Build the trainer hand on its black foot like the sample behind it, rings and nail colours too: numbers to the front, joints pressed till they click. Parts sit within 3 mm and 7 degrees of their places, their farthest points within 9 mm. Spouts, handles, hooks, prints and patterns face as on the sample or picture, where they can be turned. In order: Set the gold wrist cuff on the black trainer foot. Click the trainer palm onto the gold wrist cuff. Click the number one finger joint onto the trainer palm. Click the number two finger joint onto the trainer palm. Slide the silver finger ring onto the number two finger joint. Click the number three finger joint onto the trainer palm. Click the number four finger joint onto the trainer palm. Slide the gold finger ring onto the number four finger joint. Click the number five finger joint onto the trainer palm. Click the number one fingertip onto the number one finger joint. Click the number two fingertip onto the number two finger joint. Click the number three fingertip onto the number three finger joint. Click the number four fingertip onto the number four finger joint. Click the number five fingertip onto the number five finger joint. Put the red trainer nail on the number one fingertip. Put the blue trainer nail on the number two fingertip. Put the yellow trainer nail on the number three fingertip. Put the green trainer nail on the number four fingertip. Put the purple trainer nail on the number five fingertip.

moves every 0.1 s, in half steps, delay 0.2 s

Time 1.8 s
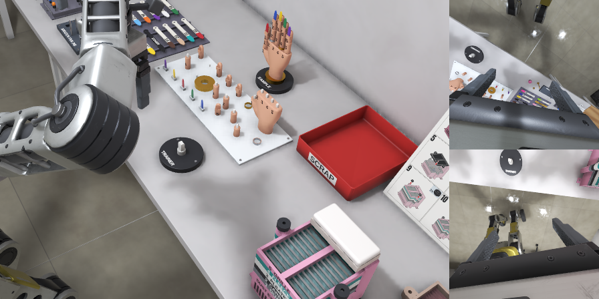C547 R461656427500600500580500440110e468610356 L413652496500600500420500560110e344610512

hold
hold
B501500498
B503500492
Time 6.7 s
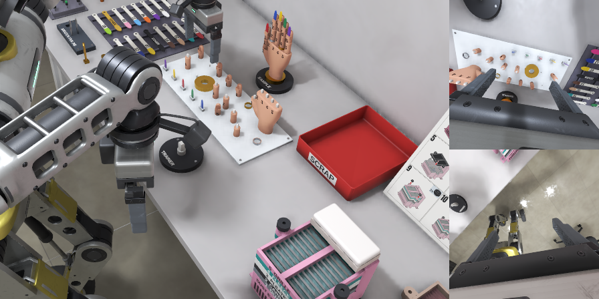C547 R477656368500600500510500400110e429610315 L496700524500600500446501584110e431641554

L502510504502504501500
L503522509502508501500
L505544518500518500500
L506564528500530500464
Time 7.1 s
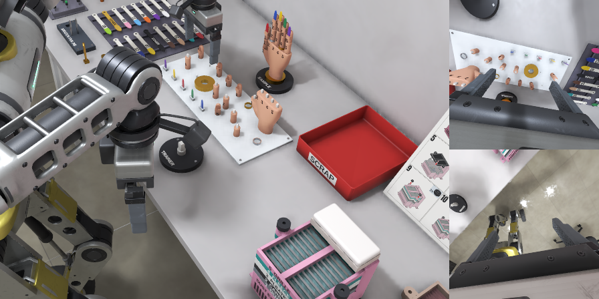C547 R477656368500600500510500400110e429610315 L496702525500600500447500585110e431641554

L507584536500542500500
L509594540500550500500e508520498
L511588538500548500500
L509574533500538500500
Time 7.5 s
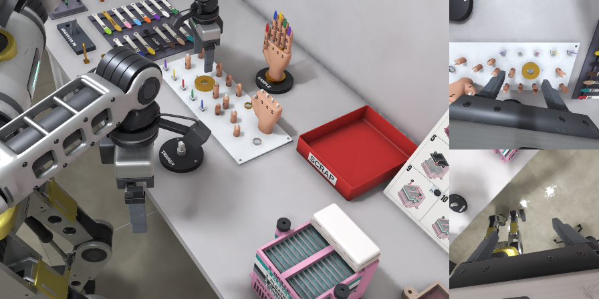C547 R477656368500600500510500400110e429610315 L498717531500600500470500595074e431645554

L504554522501524498500
L503532514501512498500
L503514507
L502504501500502500500
